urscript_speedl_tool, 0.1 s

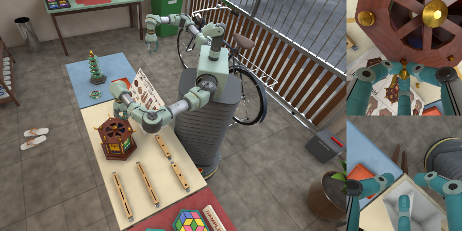R -113 936 1487, 0 100 0, 70 0 -71, 34, tips 0 -25 146, 21 12 147, -22 12 146. L -242 1003 833, 1 100 0, -91 1 -41, 8, tips 0 12 145, 10 -6 146, -11 -6 146. Base. Camera 1241, 5 76 65, 100 -7 0

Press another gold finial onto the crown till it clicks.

speedl(in_tool([0.000, 0.000, 0.000, 0.00, 0.00, 0.00]), a=5) # right
rq_move(194) # right
set_thumb([0.000, 0.000, 0.000]) # right
set_index([0.000, 0.000, 0.000]) # right
set_middle([0.000, 0.000, 0.000]) # right
speedl(in_tool([0.007, -0.008, 0.026, 0.00, 0.00, 0.00]), a=5) # left
rq_move(222) # left
set_thumb([0.000, 0.000, 0.000]) # left
set_index([0.000, 0.000, 0.000]) # left
set_middle([0.000, 0.000, 0.000]) # left
set_base([0.000, 0.000, 0.00])
